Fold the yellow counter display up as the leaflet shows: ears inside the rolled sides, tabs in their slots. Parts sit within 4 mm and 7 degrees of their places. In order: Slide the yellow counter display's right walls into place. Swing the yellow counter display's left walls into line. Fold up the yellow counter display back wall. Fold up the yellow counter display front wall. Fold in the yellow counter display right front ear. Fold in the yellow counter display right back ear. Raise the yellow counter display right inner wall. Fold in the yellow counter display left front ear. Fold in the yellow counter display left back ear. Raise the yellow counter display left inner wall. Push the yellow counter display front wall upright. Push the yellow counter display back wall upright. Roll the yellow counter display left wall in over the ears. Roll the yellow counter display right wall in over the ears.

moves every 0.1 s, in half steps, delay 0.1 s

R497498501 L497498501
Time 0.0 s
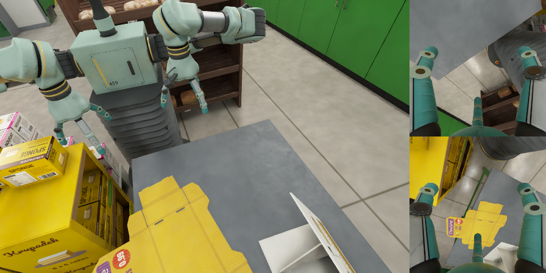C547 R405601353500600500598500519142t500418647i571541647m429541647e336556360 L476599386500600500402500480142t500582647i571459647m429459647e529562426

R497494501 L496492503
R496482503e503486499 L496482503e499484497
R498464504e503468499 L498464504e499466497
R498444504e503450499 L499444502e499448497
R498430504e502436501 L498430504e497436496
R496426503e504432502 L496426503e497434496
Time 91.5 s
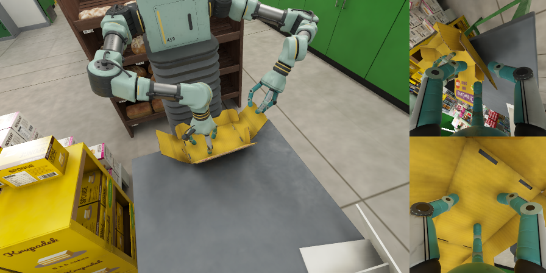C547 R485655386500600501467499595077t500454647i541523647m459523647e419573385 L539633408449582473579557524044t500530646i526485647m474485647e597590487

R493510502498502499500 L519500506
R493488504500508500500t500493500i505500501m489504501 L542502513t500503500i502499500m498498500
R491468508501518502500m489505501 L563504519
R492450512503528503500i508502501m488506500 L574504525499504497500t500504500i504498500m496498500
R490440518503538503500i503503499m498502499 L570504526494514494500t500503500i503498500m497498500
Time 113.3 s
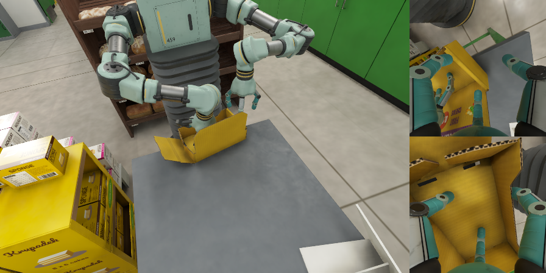C547 R481654394483597519537488592104t500445646i558532646m454537646e424576386 L523637411494600498593507535097t500556647i549471647m451473646e581590454

L496522499
L496520499
L496518499
L496518499
L496520499
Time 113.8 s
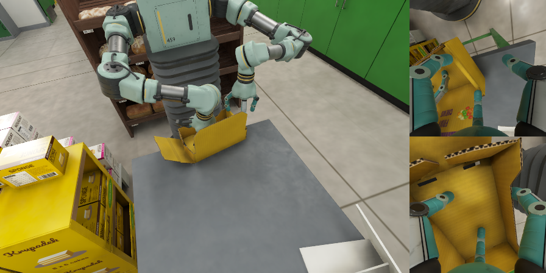C547 R481654394483597519537488592104t500445646i558532646m454537646e424576386 L523640411491600496588510546097t500556647i549471646m451472646e581594456

L496524499m500499501
L496528499
L496532499
L496536501i498500502m499499501
L496536501i497500502
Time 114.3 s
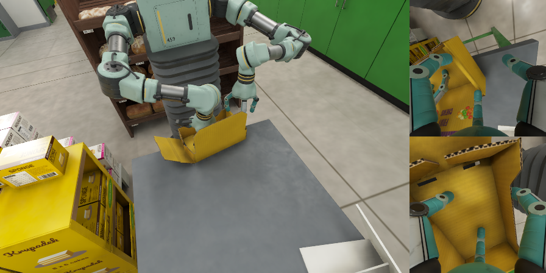C547 R481654394483597519537488592104t500445646i558532646m454536646e424576386 L523641410490599494588512546097t500556647i551472645m452473646e581596457

Li496500503m498498502
Lm498497502
Li496499503
Li495499503
Lm497496502
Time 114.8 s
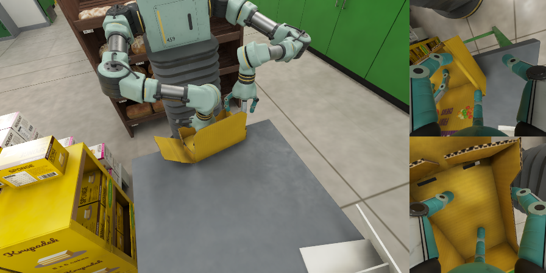C547 R481654394483597519537488592104t500445646i558532646m454536646e424576386 L523641410489599494588513546097t500556647i551473646m452473646e581596457

hold
Li495498503m497495502
L496534501t500504500i498496503m494493502
L496530501m493493502
L498526499i499496503m492492502
L498522499i499495503m491492501
R490524499507508504500t500495501m494496501 L498518499i500495502m491492500
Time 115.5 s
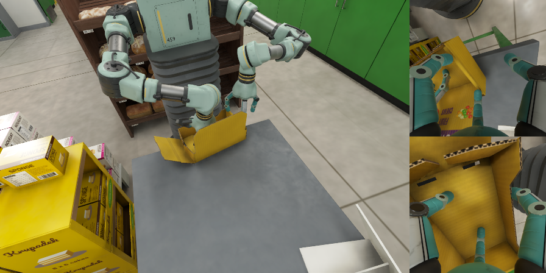C547 R481654394483597519537488592104t500445646i558532646m454536646e424576386 L523641411489599494588513546099t500560647i550472647m452472648e581596457

R488518505507518504500i494498501 L498514499i501495501m491493499
R486508510507528504500t500493501i496499501m493497501 L500508500t500501500i502495501m498499499
R485498516508534502500t500491501i497500501m491497500 L499500502500500492500i502495501m503503499
R486486517508534502500t500491500i499501501m491497500 L499492504m504504500
R488468517506530502500t500492500m490497500 L496484505i501496500m503503500
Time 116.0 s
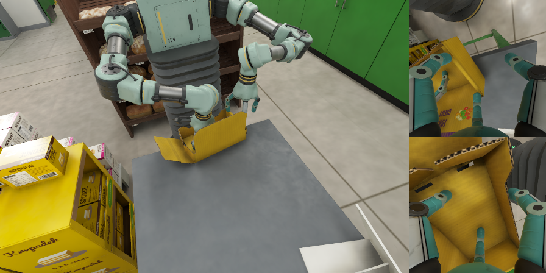C547 R481653395485596522547487587107t500440647i555531647m451535647e422577386 L524641410489599497588511546107t500561647i552469648m445467647e581595457

R492448512504524501500m493498500 L496478505497502495500t500499500i501499499m502502500
R495430511t500499500m497498500 L491472503497516495500i502501499m502502500
R493424504501506498500t500504500i497499500m503498500 L484472499497530497500t500498500i501502499m503502500
R481416492499494491500t500508500i495497500m506497500 L476474495497542497500t500498500i499503499
R466408481496484484500t500504500i498499500m503499500 L471476491497548497500t500497500m502502500
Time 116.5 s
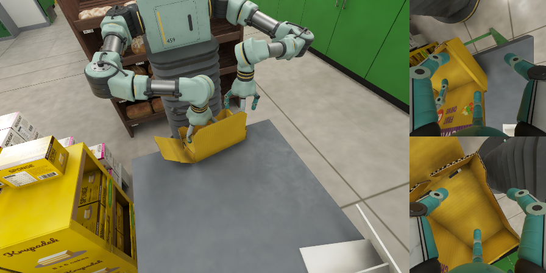C547 R479643396488596525557486581112t500436647i555532647m444532647e418573385 L522637410492600497592509538105t500560647i553468647m449470647e581592455

R449414470494474477500t500503500i497498500m503499500 L469478491497552495500i497502500
R436428464491468474500i497498500m504498500 L469478491497552495500t500497500i496502500m502501500
R429448459490464472500 L469480493497552495500t500499500i496503500m504502500
R426464456488464471500t500503500i496498500m504498500 L469482491497552495500t500491500i486508499m515508499
R422476453489464469500t500503500i497498500m503498500 L469486491497552495500t500501500i498501500m502501500
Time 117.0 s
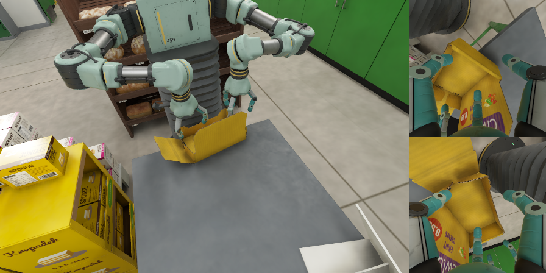C547 R470629390499598520539482590101t500440647i550529647m450529647e403563384 L517633408494600497600506505096t500556647i548472647m452472647e578586449

R419482450487466469500t500504500i496498500m504498500 L469488491499552498500t500491500i489506499m511506499
R414484446487468469500t500503500i497498500 L469490491499552498500t500501500i503498500m495497500
R410488445486474471500t500503500i496498500m504497500 L469492491499552498500i502499500m497499500
R409490443490480472500t500503500i496498500m504498500 L469494491499552496500t500502500
R407494442492488472500t500503500i496498500m504497500 L470496489499550496500t500499500i501500500m499500500
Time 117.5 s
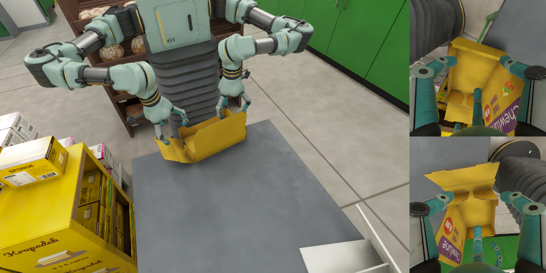C547 R454626379516598513515485598090t500446647i545526647m455526647e379562389 L511631406495600498595504470086t500552647i544475647m456475647e574581443

R406494438496496474500t500503500i496498500m504498500 L470498489499550496500t500498500
R406498438499502475500t500504500i496497500m504498500 L470502489499550496500t500497500i498501500m502501500
R407504436504508474500t500505500i496497500m504498500 L472506489499552496500t500496500i494503500m506503500
R413512438506512473500t500505500i496497500m504497500 L470510489499552498500t500497500i497501500m503501500
R421524442509514471500t500505500i496498500m504498500 L472520489501552498500t500494499i493504499m507504499
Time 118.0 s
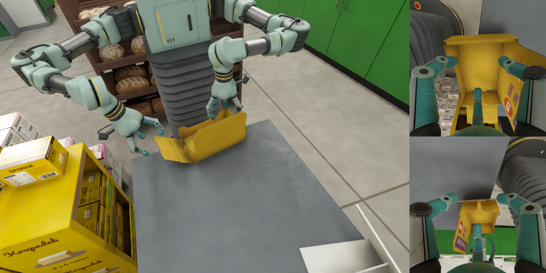C547 R437626367533594512511483598077t500452647i540523647m460523647e360565398 L505632403498600499579501439080t500549647i541476647m459476647e569577437

R432538448511512470500t500505500i495498500m504497500 L473530487501552498500t500498500i500501500m501500500
R447554454512510468500t500505500i496498500m504498500 L472552489501552496500
R462568461513508464500t500505500i496498500m504498500 L474572490501550496500i502499500
R476578470511508464500t500505500i497498500 L477586493501540498500
R486580477511506466500t500504499i494496499m506497499 L485590495501528498500
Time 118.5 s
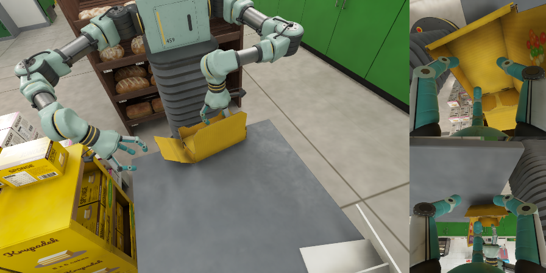C547 R426635357553583517513472595064t500459647i534520647m466520647e353573403 L500641401500600501554501416076t500546647i540477646m461477647e563578433

R494568486507504471500t500511498i485491496m515491496 L492576498
R500552494505502478500t500503499i496497499m504498499 L498558501498508499500
R502530499t500499501i504502501m497502501 L499538502
L501526504
R501504502501500498500t500498501m495503501 L501520502
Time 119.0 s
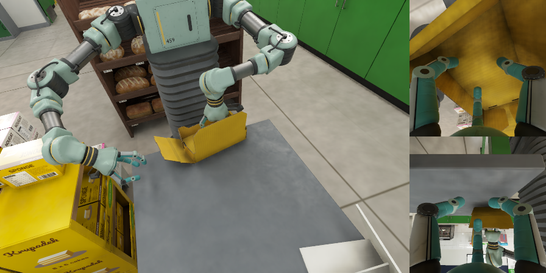C547 R425647354566573520510466593052t500464646i529516646m471517646e355584404 L498654400501600501546500411076t500546647i540477646m461477647e560586433

L502516501
L507512485500504500500e494514500
Re509496492 L513508471500508500500
L519508453500512500500
L523506440500514500500i499501501m498504501
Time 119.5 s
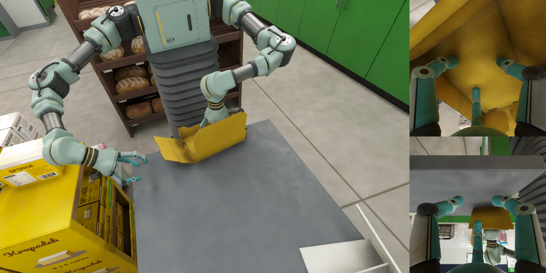C547 R425647354566572520509465593058t500463647i532518647m468519646e356584403 L498656398500600501543501410077t500545647i540476646m461474646e559588433

L526506435499514498500
L527506433499514498500i499502501m498505501
L526508435499516498500t500502500i500503501m499505501
L526508437498514499500i500504501
L523508446498512499500t500502500m499506500
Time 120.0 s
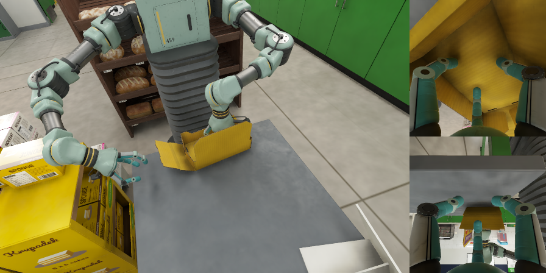C547 R425647354566572520509465593058t500463647i532518647m468519646e356584403 L502656386500600501534501406077t500545647i539475647m460475646e556586430

L517508457498510499500i500504500
L511512478i501505500m499505500
L506518495
L503522505
L502526507m500502501
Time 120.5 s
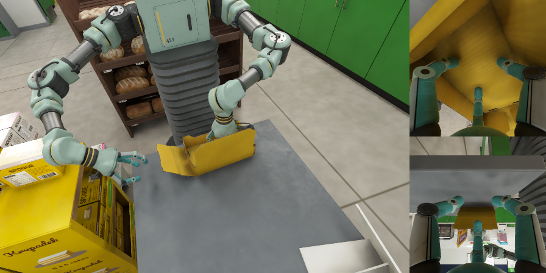C547 R425647354566572520509465593058t500463647i532518647m468519646e356583403 L504656380500600501529501404077t500546646i539477646m459478646e553584428

L502528507i501504501m501502501
Lt500499500m501501501
R502498501
Lm501500502
Lt500498501
Lm501499502
Li500503502
Lm501499502
Lt500498500i500503502m501498502
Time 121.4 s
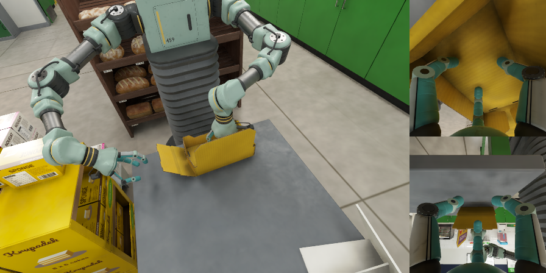C547 R425647354566572520509466593058t500463647i532518647m468519646e356584403 L504656380500600500530500404076t500547647i540477646m460479646e554585429

R502496501
hold
hold
R519504500502498492500 Lm501497502
R537514501505494485500 Lm500497501
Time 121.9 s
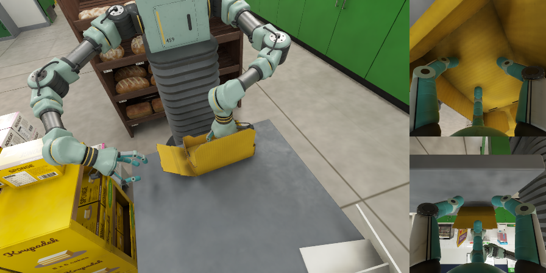C547 R425647354566572520509465593058t500463647i532518647m468519646e356583403 L504656380500600501530501404076t500546647i540477647m460478647e553584428

R565522505506490479500
R582520511507490477500 Lm500496501
R577506513
R559488512503496490500 Lt500499499i499503501
R541474510 Lm500496501
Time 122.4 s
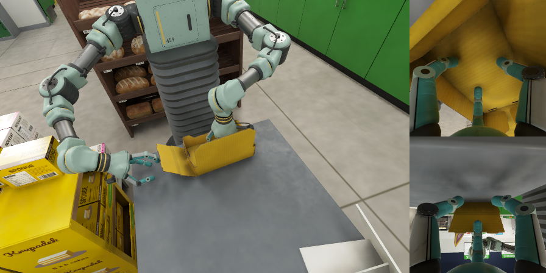C547 R437649356573563526500461592058t500463647i532518647m468519646e364589400 L504656379500600501530501404076t500546647i540477647m460478647e553584428

R532468512 L504528507
R538464514 Lm500495501
R545464518 Lt500501501
R553462518
R558464522 Li499503502m500494502
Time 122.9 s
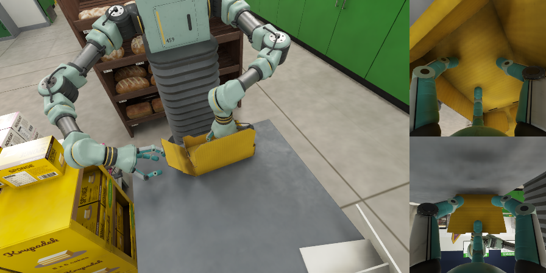C547 R445644358574562527499461592058t500463647i532518647m468519646e364588399 L504656379500600501530501404075t500545646i540477646m460478646e553584428

R560472523501500498500 Lt500502501
R562482523501500496500
R564488524504500495500
R564494524504500495500 Li498503501
R560500523 Lt500503500m500493501
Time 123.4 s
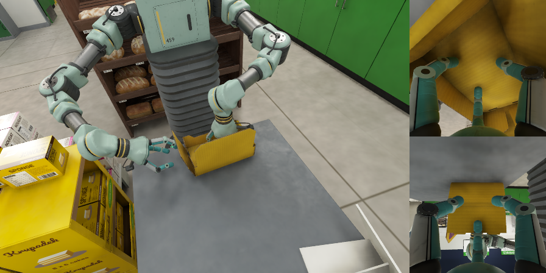C547 R456639362575560527498460592058t500463647i532518647m468519646e366588398 L504656379500600501530501404075t500545647i540477647m460478647e553584428

R555506519500500500500m499500501
R551510518
R547512519498500506500
R539512516495500517500 Li498504501m500492501
R532510512489500530500
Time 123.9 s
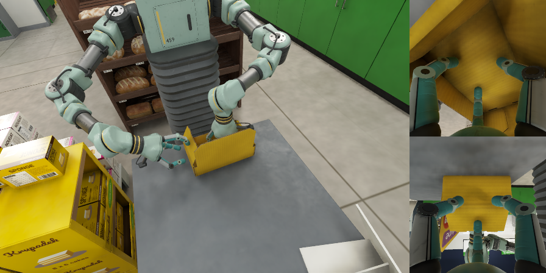C547 R466640366575560528499460592058t500463647i532518647m468518647e371590396 L504656379500600501530501405076t500546647i540477647m460478646e553584428

R526506510486500540500
R521506506482500545500 Lt500503500
R515512505483500543500 Lm500492502
R513522504486500540500m498501500
R510528501486500538500m497501500
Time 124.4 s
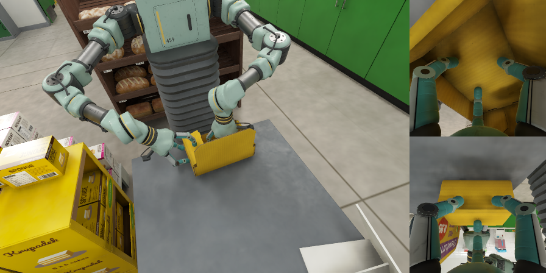C547 R469643367558579521507470595057t500463647i532518647m469518647e376582392 L504656379500600501530501405077t500547646i540477646m460478646e553584428

R511530499488502538500m498501500 Lt500501500
R509522497489506536500 Lm501491501
R507516498491510537500
R504510499491514535500 Lt500500501
R502508501493516536500m501499501
